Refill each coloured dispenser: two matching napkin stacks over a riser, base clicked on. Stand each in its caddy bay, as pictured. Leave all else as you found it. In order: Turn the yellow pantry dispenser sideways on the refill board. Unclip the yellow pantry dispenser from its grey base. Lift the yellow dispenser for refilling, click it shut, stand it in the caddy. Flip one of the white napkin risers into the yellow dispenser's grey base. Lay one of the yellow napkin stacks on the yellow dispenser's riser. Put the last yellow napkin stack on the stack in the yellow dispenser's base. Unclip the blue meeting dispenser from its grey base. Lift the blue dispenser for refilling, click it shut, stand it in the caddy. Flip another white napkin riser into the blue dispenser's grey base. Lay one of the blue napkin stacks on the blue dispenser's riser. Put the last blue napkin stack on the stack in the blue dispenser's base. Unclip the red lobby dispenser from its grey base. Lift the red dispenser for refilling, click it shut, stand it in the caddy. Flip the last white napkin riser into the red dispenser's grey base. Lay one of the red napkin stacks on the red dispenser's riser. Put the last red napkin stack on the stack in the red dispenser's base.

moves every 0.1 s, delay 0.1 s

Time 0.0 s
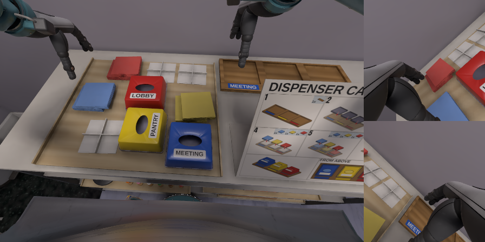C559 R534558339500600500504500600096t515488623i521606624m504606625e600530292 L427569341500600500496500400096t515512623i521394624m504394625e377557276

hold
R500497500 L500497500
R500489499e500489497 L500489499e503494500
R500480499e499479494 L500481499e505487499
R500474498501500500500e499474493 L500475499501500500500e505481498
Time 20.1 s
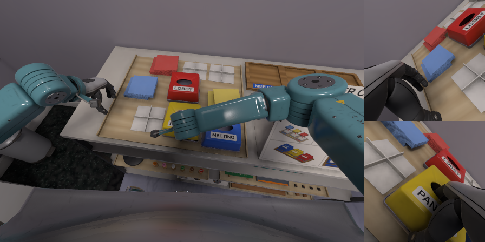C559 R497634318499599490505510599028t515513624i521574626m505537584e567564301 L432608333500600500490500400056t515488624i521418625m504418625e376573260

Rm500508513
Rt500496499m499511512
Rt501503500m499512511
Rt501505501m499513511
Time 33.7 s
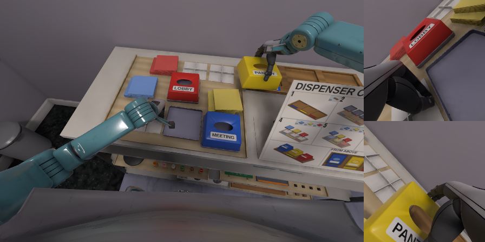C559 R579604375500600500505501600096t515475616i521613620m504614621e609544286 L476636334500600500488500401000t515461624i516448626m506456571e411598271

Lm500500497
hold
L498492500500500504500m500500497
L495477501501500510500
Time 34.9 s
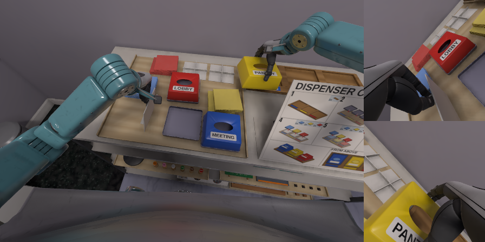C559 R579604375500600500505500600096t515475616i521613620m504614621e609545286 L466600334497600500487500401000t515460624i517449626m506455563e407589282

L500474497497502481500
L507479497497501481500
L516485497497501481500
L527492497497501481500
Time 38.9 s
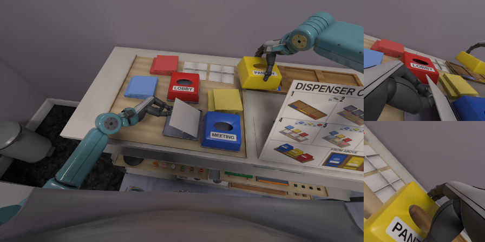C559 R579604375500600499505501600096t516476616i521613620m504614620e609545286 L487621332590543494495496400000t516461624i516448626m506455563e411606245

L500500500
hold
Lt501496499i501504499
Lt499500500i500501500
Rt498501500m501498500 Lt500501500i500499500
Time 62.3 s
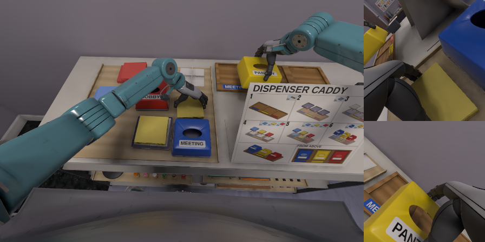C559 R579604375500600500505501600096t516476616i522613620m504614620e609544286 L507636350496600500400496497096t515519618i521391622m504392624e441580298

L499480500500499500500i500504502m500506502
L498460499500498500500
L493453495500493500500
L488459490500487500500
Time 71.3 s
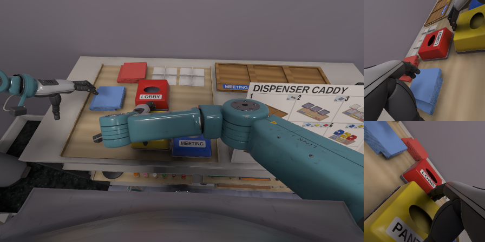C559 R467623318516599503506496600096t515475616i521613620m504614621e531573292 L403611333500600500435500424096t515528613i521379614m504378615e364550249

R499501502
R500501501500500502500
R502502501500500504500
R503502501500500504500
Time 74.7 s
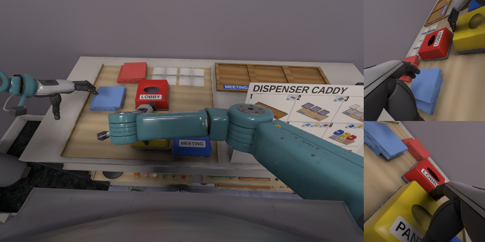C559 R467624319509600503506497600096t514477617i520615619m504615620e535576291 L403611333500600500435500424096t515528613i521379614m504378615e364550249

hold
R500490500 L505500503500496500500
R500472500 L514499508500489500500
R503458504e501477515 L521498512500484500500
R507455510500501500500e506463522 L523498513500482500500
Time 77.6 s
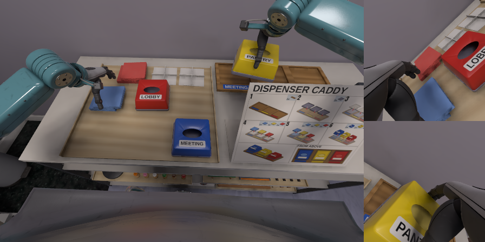C559 R572586371509600501537496593096t514477617i521615619m505615620e606544289 L427609347500600500496500400096t515528613i521379614m504378615e380575267

R555497497500505500500e522497480
R555498496500505500500e521497479
R555497496501506500500
R554497496501506500500
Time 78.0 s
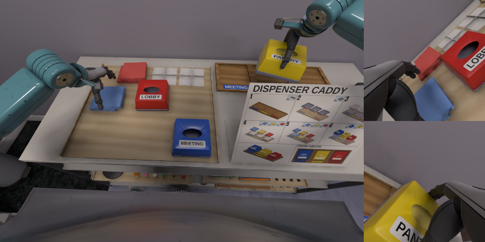C559 R596585370509600501544496590096t514477617i521615619m505615620e615543280 L427609347500600500496500400096t515528613i521379614m504378615e380575267

R542497497500504500500t501512504m499495501
R521498498
hold
hold
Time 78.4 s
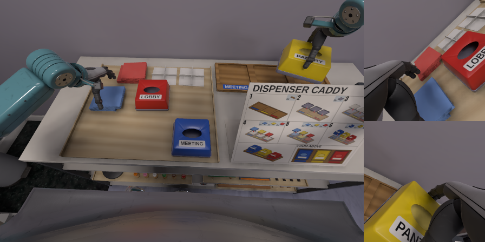C559 R610584369508600501548496588096t515477617i521616619m505616620e617542277 L427609347500600500496500400096t515528613i521379614m504378615e380575267

hold
hold
Rt498511504 B499494505
B497484513
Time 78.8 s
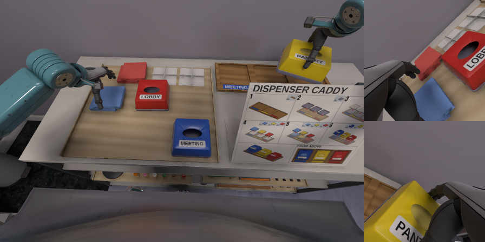C559 R610584368508600501548495588096t515477617i521616619m505616620e618542277 L427609347500600500496500400096t515528613i521379614m504378615e381575267

B494473522
B493462530
B492453537
B491446543
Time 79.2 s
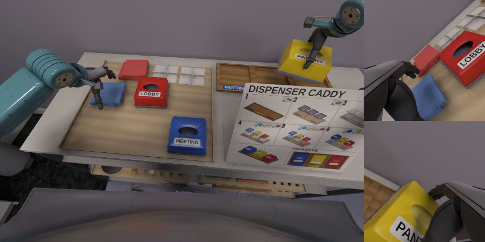C559 R610584369509600501548495588096t514477617i521616619m505616620e620542278 L427609347500600500496500400096t515528613i521379614m504378615e382575265

B490441547
B490438549
B490438550
B490439549
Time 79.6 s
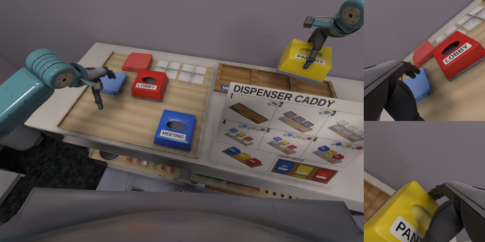C559 R610584369508600501548495588096t514477617i521616619m505616620e620542279 L427609347500600500496500400096t515528613i521379614m504378615e382575264

R499499501 B491442546
B491448542
B492455536
B494464529
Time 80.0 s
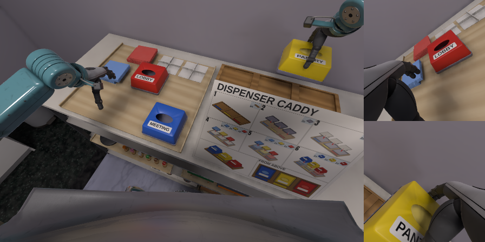C559 R610584369508600501548496588096t514477617i521616619m505616620e618542278 L427609347500600500496500400096t515528613i521379614m504378615e381575265

B496474521
B497485513
hold
hold
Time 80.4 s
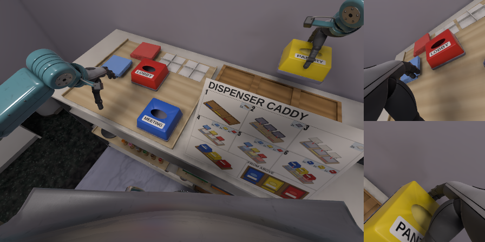C559 R610584369508600501548495588096t514477617i521616619m505616620e617542277 L427609347500600500496500400096t515528613i521379614m504378615e379575267

hold
hold
hold
hold
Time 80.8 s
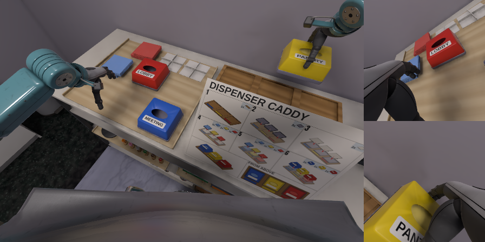C559 R610584369508600501548495588096t514477617i521616619m505616620e617542277 L427609347500600500496500400096t515528613i521379614m504378615e380575267

hold
hold
Rt500512504i499490504m501496501e501494499
Re501487500
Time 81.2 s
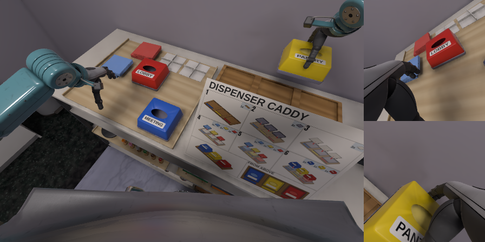C559 R610584369508600501548495588096t514477617i521616619m505616620e617542277 L427609347500600500496500400096t515528613i521379614m504378615e380575267

Re501482500
Re501481499
Re500481500
Re499482501
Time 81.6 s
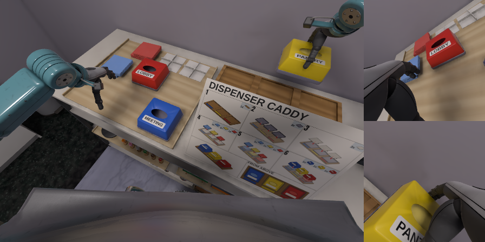C559 R610584369509600501548495588096t515478617i521616619m505616620e618534277 L427609347500600500496500400096t515528613i521379614m504378615e380575267

Re498480501
R499499500e497480501
Re496479502
Re495480502 Le500500500
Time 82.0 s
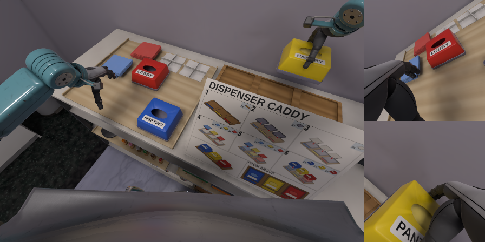C559 R610584369508600501548495588096t515478617i521616619m505616620e617528277 L427609347500600500496500400096t515528613i521379614m504378615e380575267

Re494481502
Re493480502
Re492481503
hold
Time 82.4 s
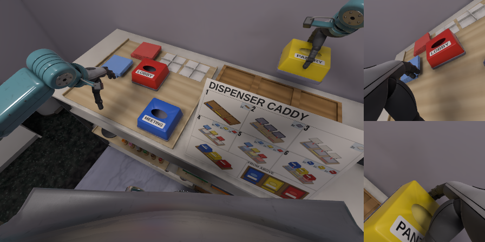C559 R610584369508600501548495588096t515478617i521616619m505616620e613518279 L427609347500600500496500400096t515528613i521379614m504378615e380575267

hold
hold
R499518500e501511503
R498538500e504527505
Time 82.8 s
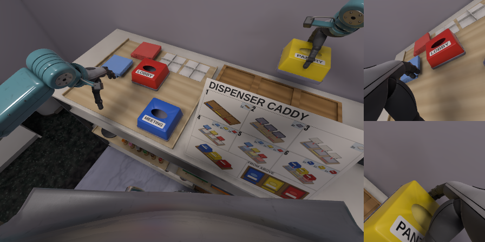C559 R609587369508600501548495588096t514478617i521616619m505616620e613519279 L427609347500600500496500400096t515528613i521379614m504378615e380575267

R499548500e504537504
R499547500
R498546500
R497544499
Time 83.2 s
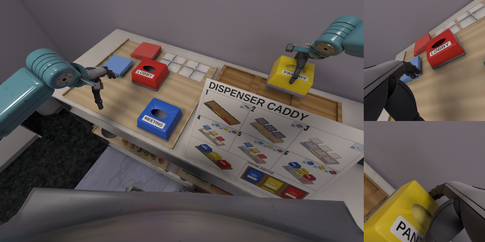C559 R609608369508600500548496588096t514478617i521616619m505616620e613532282 L427609347500600500496500400096t515528613i521379614m504378615e380575267

R498527500
hold
hold
hold
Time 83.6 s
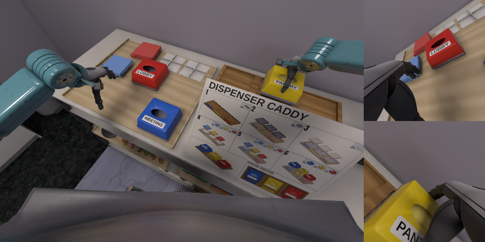C559 R608615369508600501548495588096t514478617i521616619m505616620e612536284 L427609347500600500496500400096t515528613i521379614m504378615e380575267

hold
hold
hold
R501499500t499512504i500489504m499495501
hold
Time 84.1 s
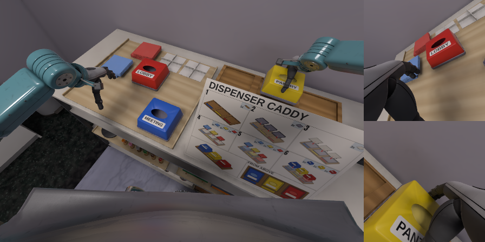C559 R609615369508600501548495588096t514478617i521616619m505616620e612536283 L427609347500600500496500400096t515528613i521379614m504378615e380575267

hold
hold
R501511504499500503500
R503523507498500505500
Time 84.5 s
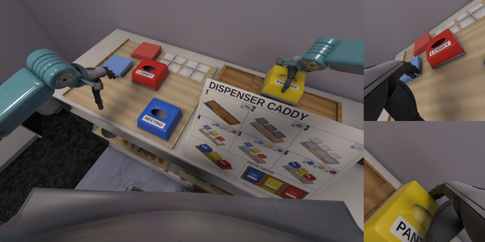C559 R609616370507600500548497588096t514478617i521616619m505616620e611537284 L427609347500600500496500400096t515528613i521379614m504378615e380575267

R503524505e491513509
R501516502500500501500e494507506
R502507501
R503503501
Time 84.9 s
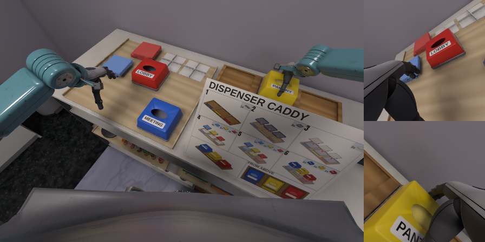C559 R610624371504600499548499588096t514478617i521616619m505616620e609541287 L427609347500600500496500400096t515528613i521379614m504378615e380575267

R500505500501500497500
R497508499502500494500
hold
hold
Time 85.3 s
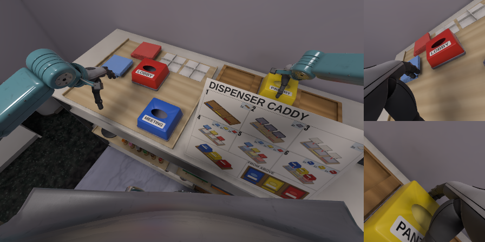C559 R610626371509600500548495588096t514478617i521616619m505616620e608542287 L427609347500600500496500400096t515528613i521379614m504378615e380575267

R500500500
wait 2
Rt497507503i500495502m500498500
Rt500499500i500499500m500499500
Rt498499499i500501499m500501499
Rt503499499i500501499m500502499
Rt500498498i500502498m500502498
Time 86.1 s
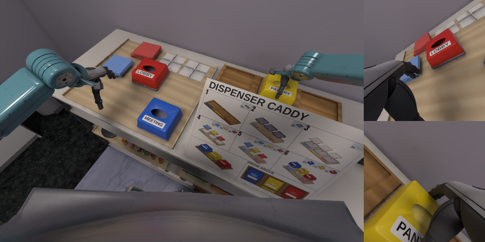C559 R610627371509600500548496588096t514476617i521617617m505617619e607542288 L427609347500600500496500400096t515528613i521379614m504378615e380575267

Rt500497498i500503498m500503498
Rt498491493i500509493m500508494
Rt500493495i500507495
Rt501497497
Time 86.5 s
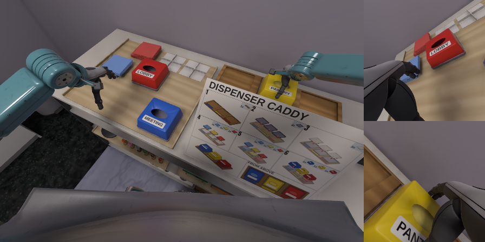C559 R610626371509600501548495588096t514469612i521624613m505623614e608542288 L427609347500600500496500400096t515528613i521379614m504378615e380575267

hold
Rm499500500
hold
Ri500499500
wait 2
R500482500 L523501494500502500500t500495503i500506504m500505504
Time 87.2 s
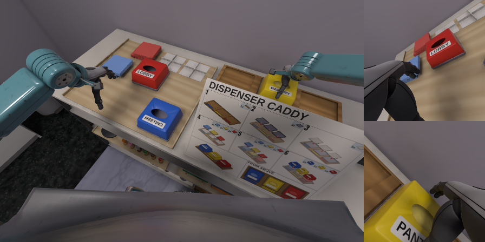C559 R610626371509600501548495588096t515468610i521625611m504626613e608542288 L427609347500600500496500400096t515528613i521379614m504378615e380575267

R500463500 L547502488500505500500t500489507i500512508m500511508
R500453500 L557501486500506500500t500489507i500512508m500512508
R499453500 L557501486500506500500i500513507m500513506
R494452501 L556502486500506500500t501496502i500514504m500513503
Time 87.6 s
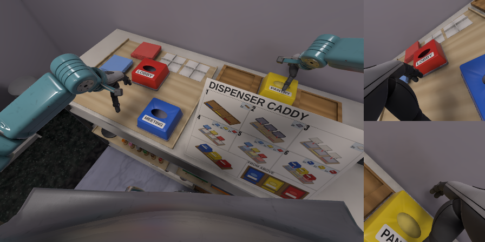C559 R609609371509600501548495588096t515468610i521625611m504626613e612534284 L449610342500600500488500401096t515517620i521392623m504391624e390582274

R487455503 L556502486500506500500t501494503i500513502m500512501
R474465506499498501500e493482505 L556501486500506500500t500490503i500509500m500511500
R461477509499496501500e486487512 L557501486500506500500t500488503i500510500m500512500
R453489512500495501500e481493517 L556502486500506500500t500490501i500512500m500512500
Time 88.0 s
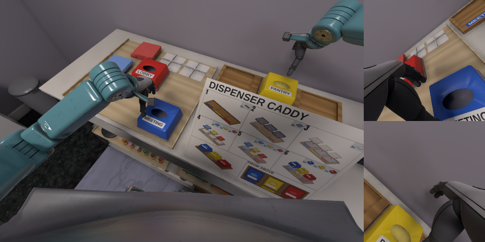C559 R599594373508600501545496589096t515468610i521625611m504626613e610527285 L473611335500600500480500402085t515507624i521408625m504407625e406589281

R450497513500495502500e477497520 L552502486500505500500t500491500i500505500m500511500
R449500512499495502500e475499520 L533501491t500489500i500505500m500505500
R449500512499496502500e472501521 L512500497t500488500i500503500m500503500
R448500512500496502500e472503519 Lt500498500i500504500
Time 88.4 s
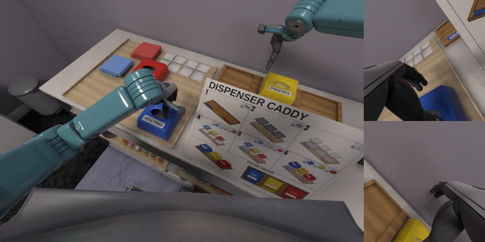C559 R577593379505600500539498592096t515468610i521625611m504626613e599526293 L487611332499600500475500403062t515494624i521416625m504417625e417591285

R448500512500495502500e470502518 Lt500495500i500506500m500504500
R449501512500495502500e468503517 Li500501500m500501500
R450500513500495502500e466504516 Lt500497500i500501500m500501500
R449500512500495502500e465505514 L500500500t500498500i500498500m500499500
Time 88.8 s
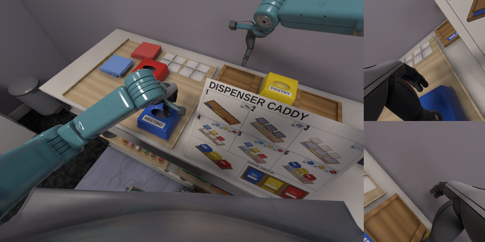C559 R555593384503600500533499594096t515468610i521625611m504626613e586527301 L487611332500600500475500403055t515490625i521419625m504419625e417591285

R449500512500495502500e462506513 Lm500499500
R449500512500495502500
R453499512500496502500 Li500499500
R470501507
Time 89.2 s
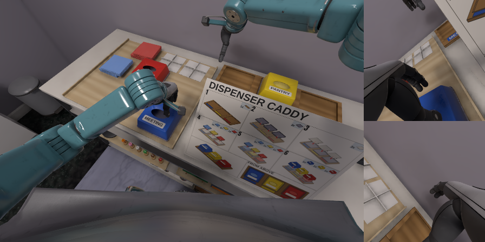C559 R534593389500600499526501596096t515468610i521625611m504626613e569531306 L487611332500600500475500403056t515489625i521418625m504418625e418591284

R489500502501499500500
R500500500
hold
hold
